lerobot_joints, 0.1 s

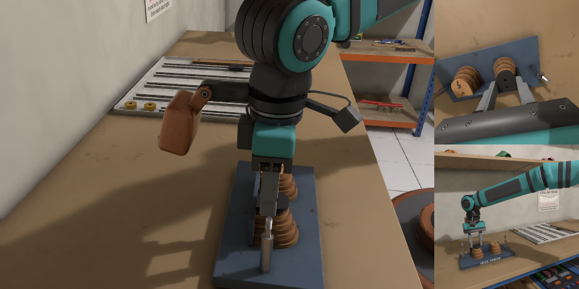R joints -43 15 90 0 76 42, 599 507 887, 0 0 -100, -2 100 0, 40. Camera 589 957 1213, 16 -86 -48, -98 -18 1
{"j1.pos": -43.3, "j2.pos": 14.6, "j3.pos": 89.6, "j4.pos": 0.0, "j5.pos": 75.7, "j6.pos": 41.9, "grip.pos": 36}

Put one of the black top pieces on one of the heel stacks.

{"j1.pos": -43.3, "j2.pos": 14.6, "j3.pos": 90.0, "j4.pos": 0.0, "j5.pos": 75.3, "j6.pos": 42.0, "grip.pos": 31}
